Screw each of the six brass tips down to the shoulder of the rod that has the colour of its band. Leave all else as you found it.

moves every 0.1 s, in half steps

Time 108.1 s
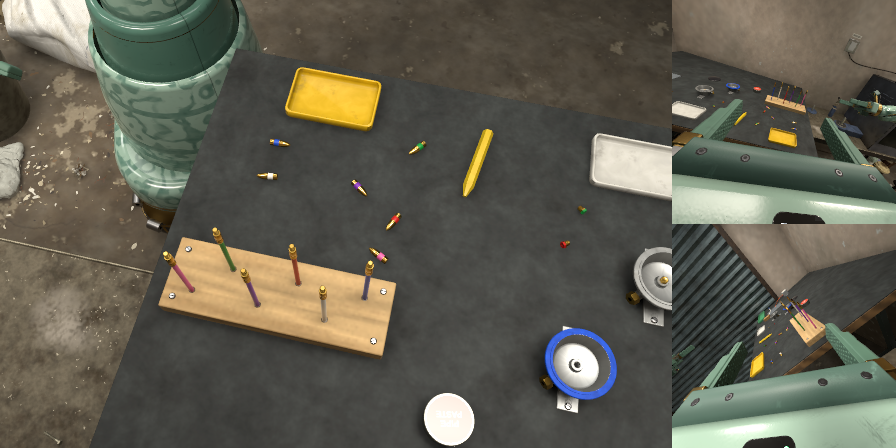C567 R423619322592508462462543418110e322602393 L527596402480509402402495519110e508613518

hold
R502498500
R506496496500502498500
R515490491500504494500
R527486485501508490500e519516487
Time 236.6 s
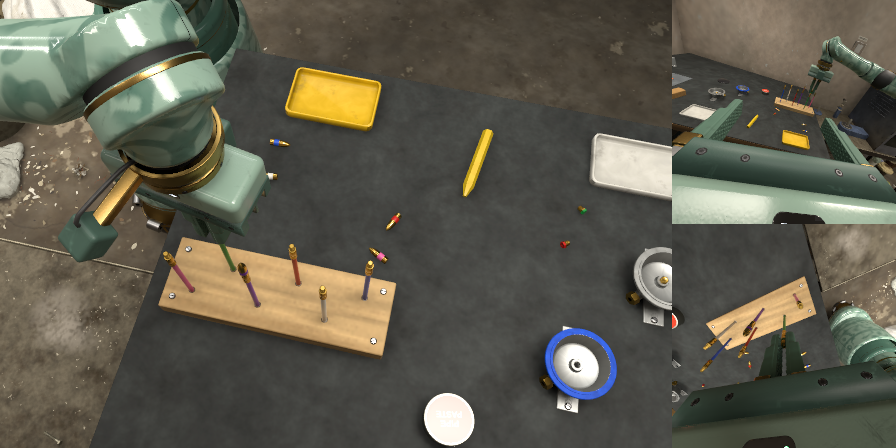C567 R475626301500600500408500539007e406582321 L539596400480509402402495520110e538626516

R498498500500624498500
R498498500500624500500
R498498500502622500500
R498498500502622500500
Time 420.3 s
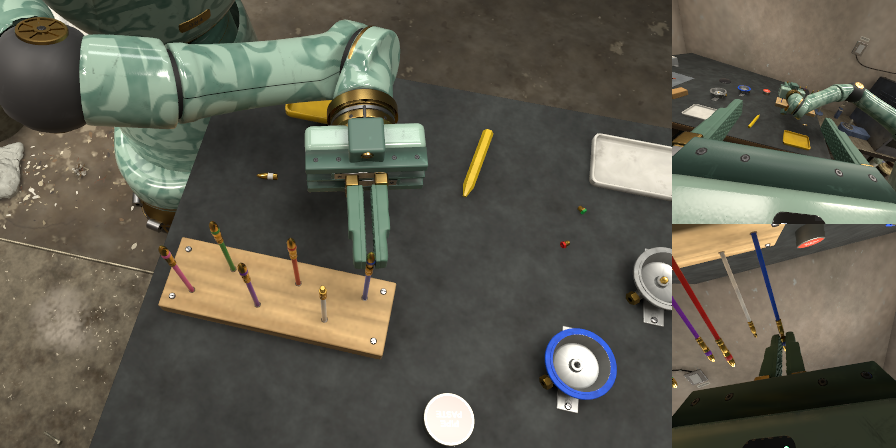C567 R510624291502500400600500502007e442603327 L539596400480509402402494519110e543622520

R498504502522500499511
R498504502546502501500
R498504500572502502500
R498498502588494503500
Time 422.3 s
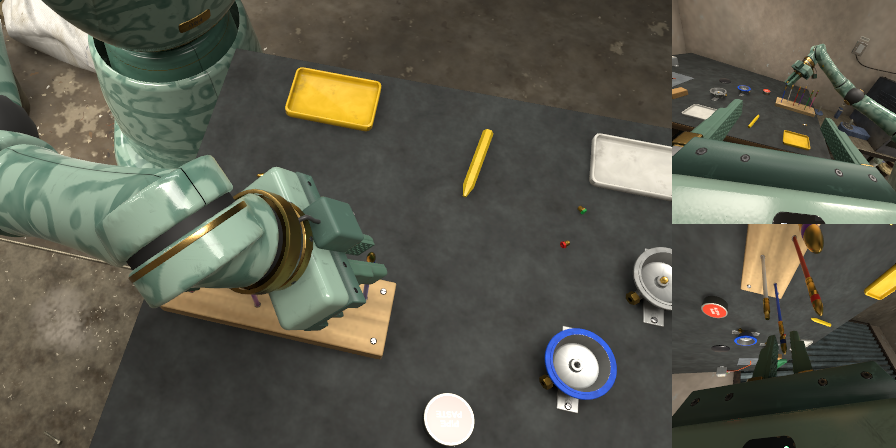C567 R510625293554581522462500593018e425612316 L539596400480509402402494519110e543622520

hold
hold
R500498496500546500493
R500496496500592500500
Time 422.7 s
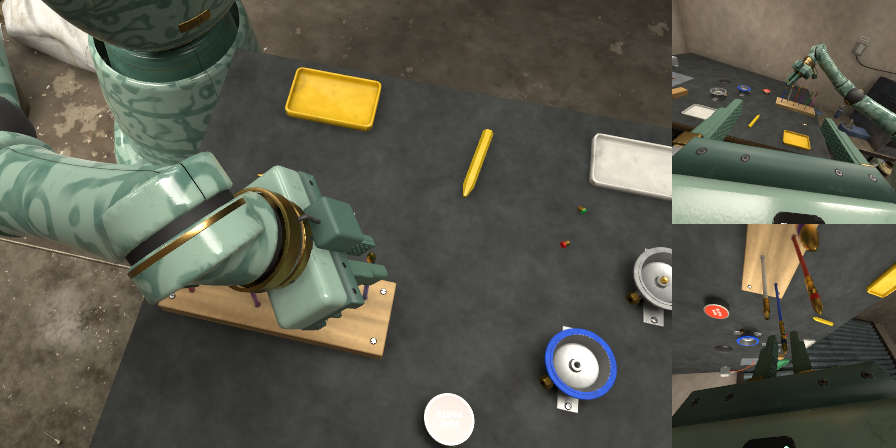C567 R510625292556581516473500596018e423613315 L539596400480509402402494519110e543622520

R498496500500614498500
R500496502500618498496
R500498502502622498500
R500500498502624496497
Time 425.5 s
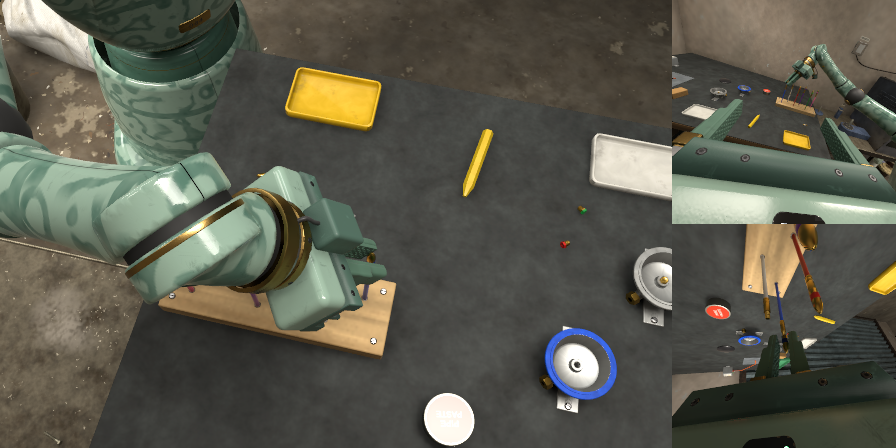C567 R510625293555581522464500593014e425612316 L539596400481509402402494519110e543622520

R498498502
hold
R500500500500508500495
R500498498500544500500
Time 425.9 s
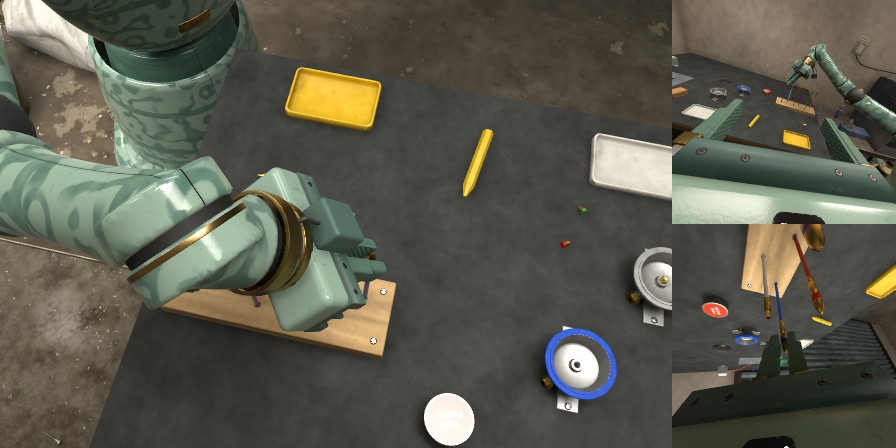C567 R510625293555581521464500593008e424612316 L539596400480509402402494519110e543622520

R498498498500582500497
R496498500500608500500
R496498500502618500500
R498498500504624498500
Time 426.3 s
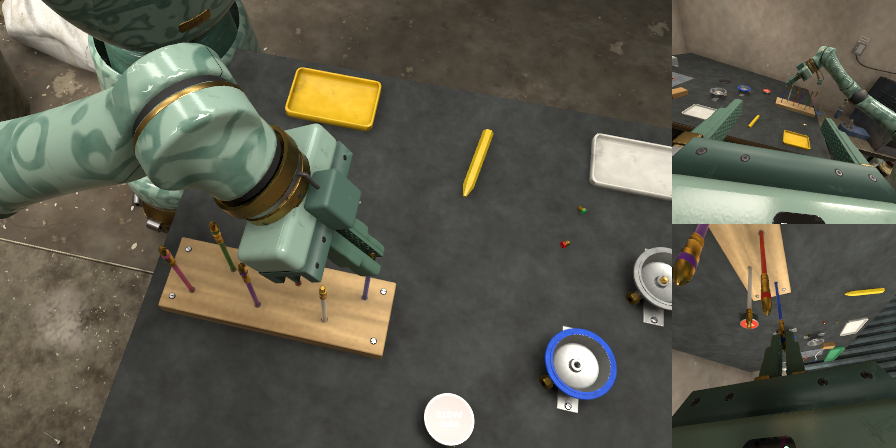C567 R510625292555581480533501595007e415611313 L539596400480509402402494519110e543622520

R498500500504624498500
R498500500502624498500
R496502502502624498500
R496500502500612498500
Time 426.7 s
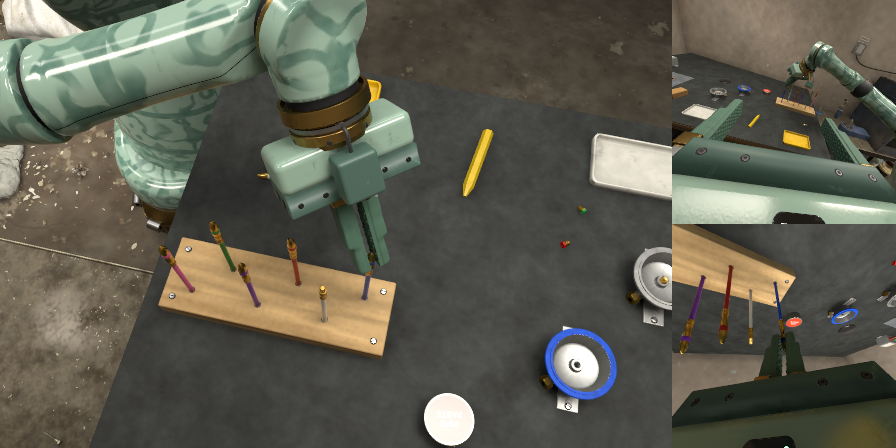C567 R510625292525581447590501544007e429597320 L539596400480509402402494519110e544622520

R496500502500600498500
R498500502500586498500
R498500502500558498500
R498500502
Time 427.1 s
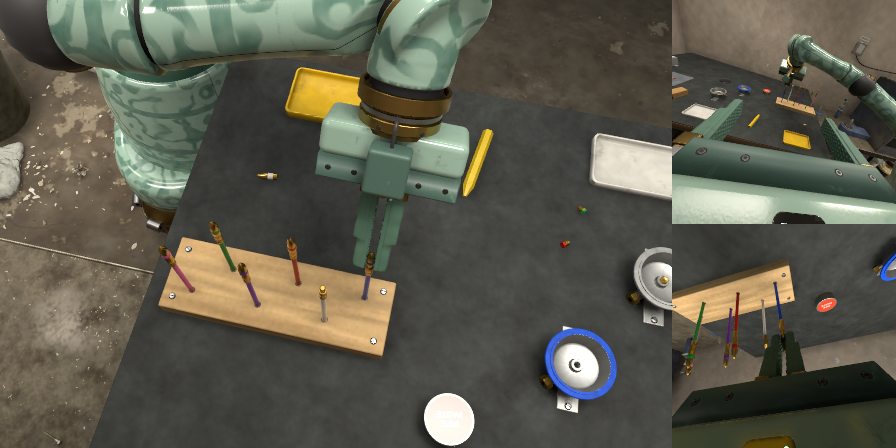C567 R510625292486581443597501476007e448593336 L539596400480509402402494519110e543622519

hold
hold
R498500500500464500507
R498500500502426500500
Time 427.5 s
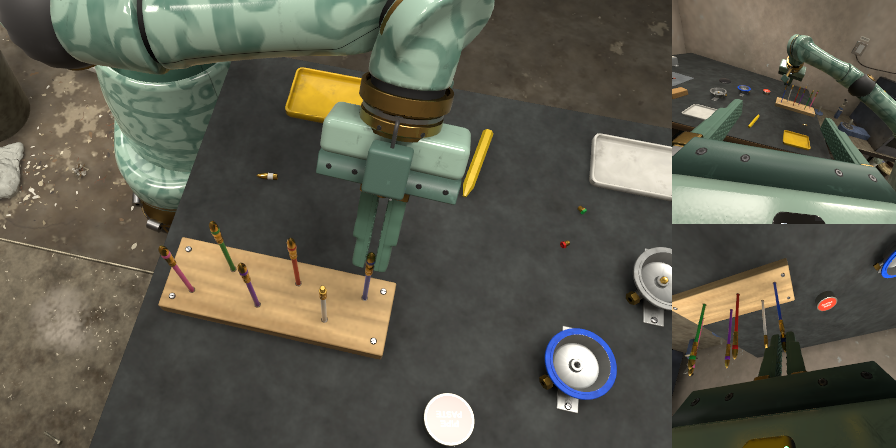C567 R510625292485581443597500474008e445592333 L539596400480509402402494519110e543622520

R498500500502404500500
R500498502500390500500
R502498502498380500500
R500496502498376500500
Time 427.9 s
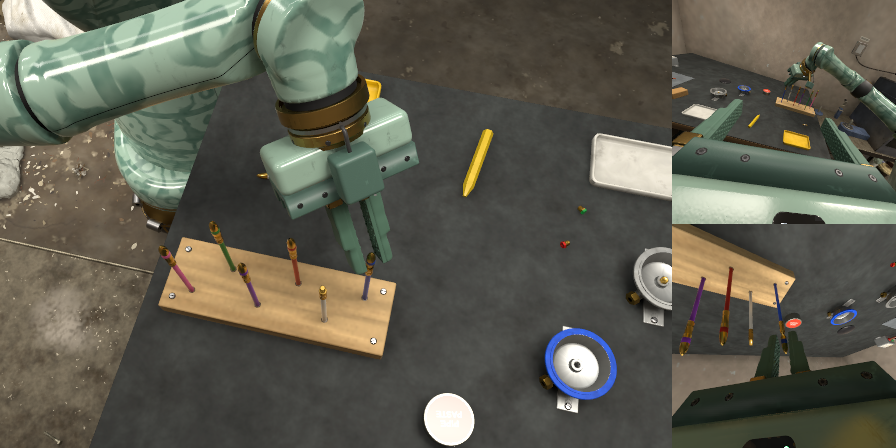C567 R510625292526581448590500544014e423601317 L539596400480509402402494519110e543622520

R500498500500374500500
R500498500500374500500
R500498500498378500500
R500498502498386498500
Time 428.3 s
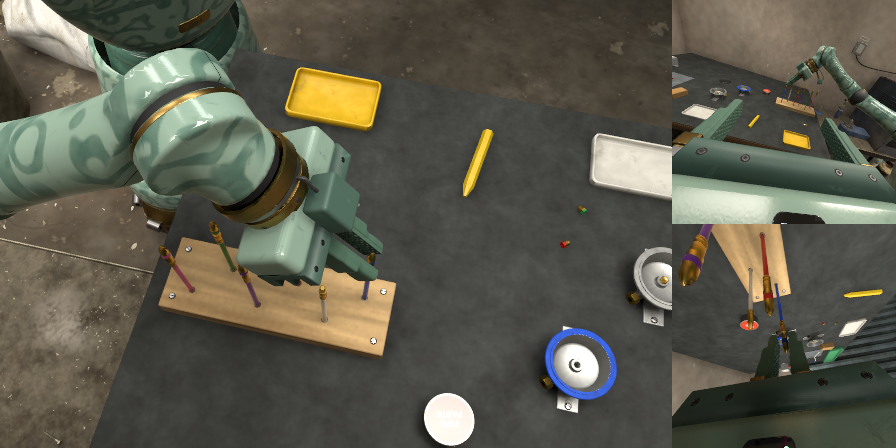C567 R510625292557582494511500599014e416612313 L539596400480509402402494519110e543622520

R500498504500398498500
R500498504500434498500
hold
hold
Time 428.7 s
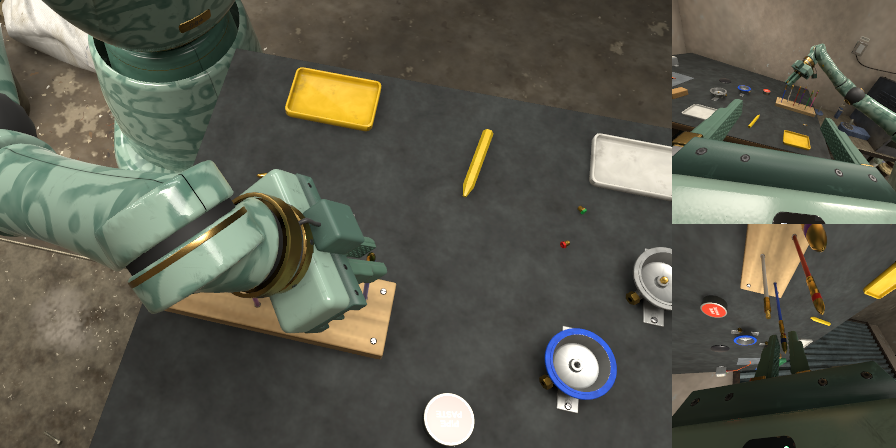C567 R510625293554581523462499592014e425611316 L539596400480509402402494519110e543622520

hold
R500500498498544502495
R500500498498588502500
R498498500500610498496
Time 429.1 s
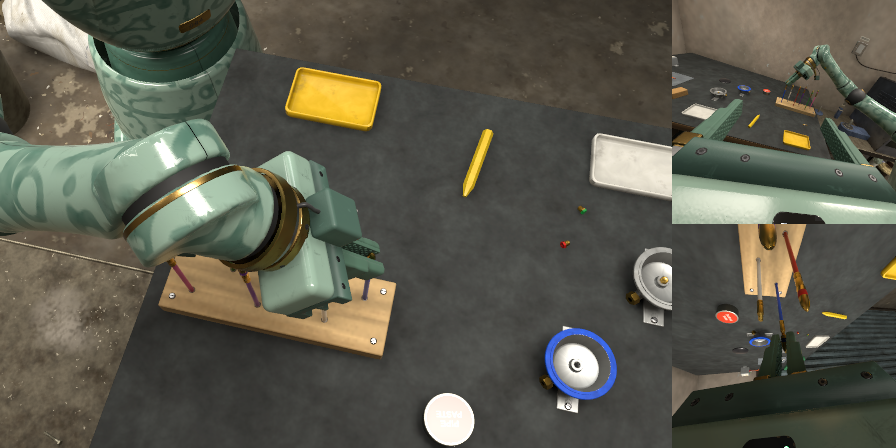C567 R510625293557582505491501600008e418612314 L539596400480509402402494519110e543622520

R498498500500618498497
R498498500502622498500
R498500500502624498500
R498500500504622498500
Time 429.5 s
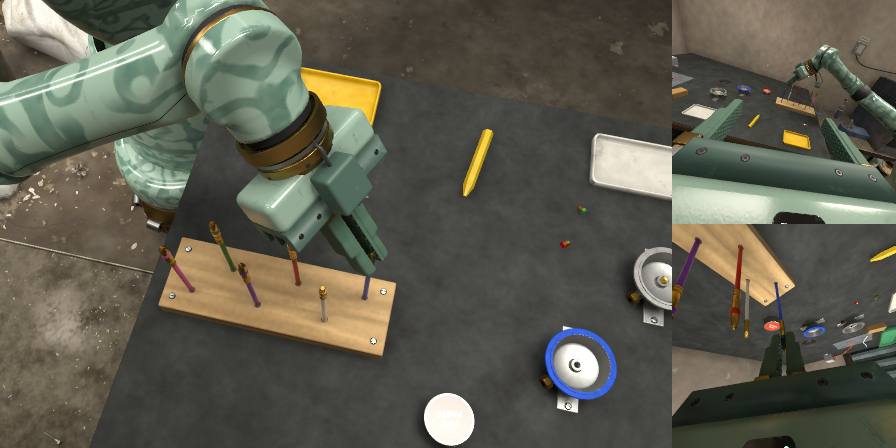C567 R510625292541581458570501571007e419603315 L539596400480509402402494519110e543622520

R498500500504624498500
R498500500502612498500
R496500500500600498500
R496500500500588498500
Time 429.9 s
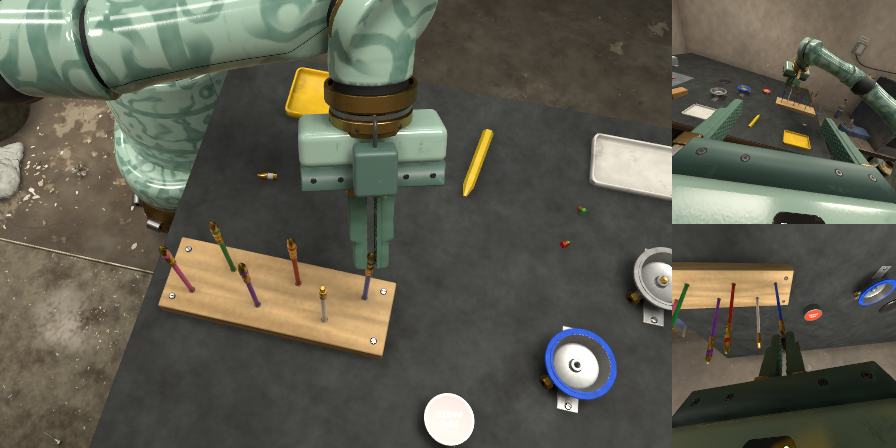C567 R510625292497581442600501497007e440592329 L539596400480509402402494519110e544622520

R498500500500556498500
R498500500500522498500
hold
hold
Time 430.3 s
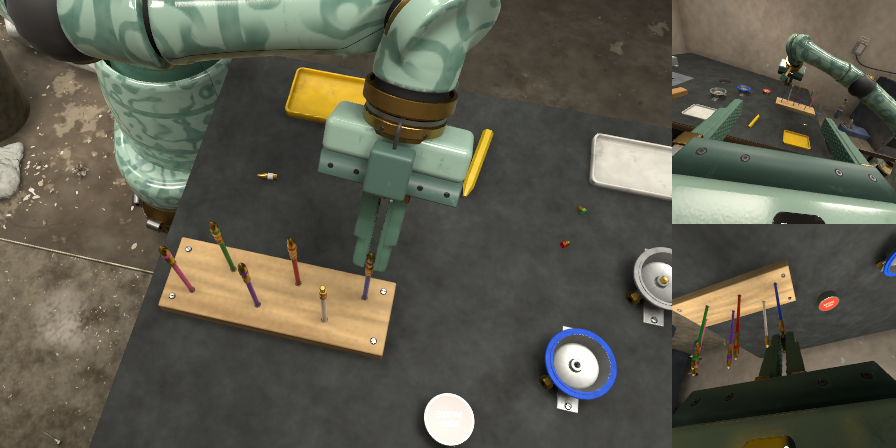C567 R510625292483581444596500472007e449592337 L539596400480509402402494519110e543622519

R498500500500462500507
R498500500500426500500
R498500500500402500500
R502498502500390500500
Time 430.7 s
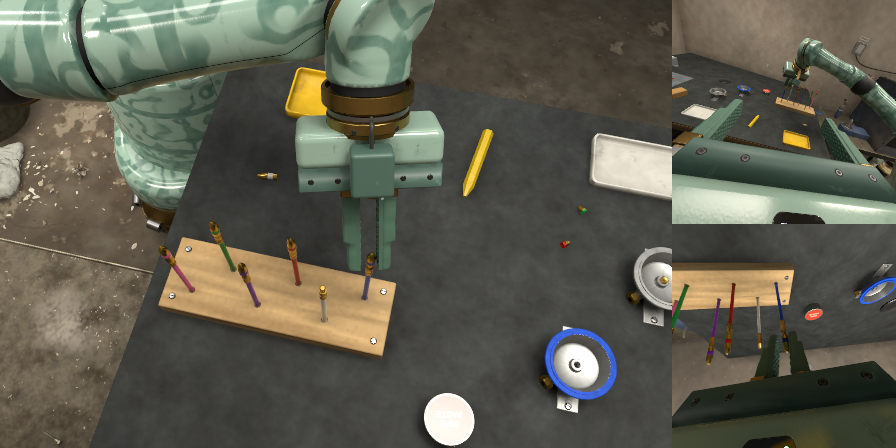C567 R509625292508581442599501514014e434594324 L539596400480509402402494519110e543622519

R502498502500380500500
R500496500500376500500 L498500500
R500496500500374500500
R500496502498374500500
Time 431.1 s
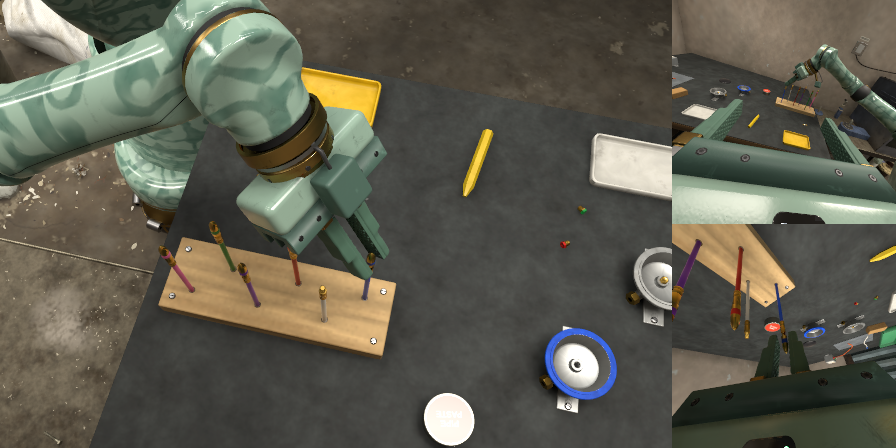C567 R510625292548582469553500585014e416607313 L539596400480509402402494519110e543622520

R500496502498376498500
R500498502500382498500
R500498502500396498500
R500500504498436498500
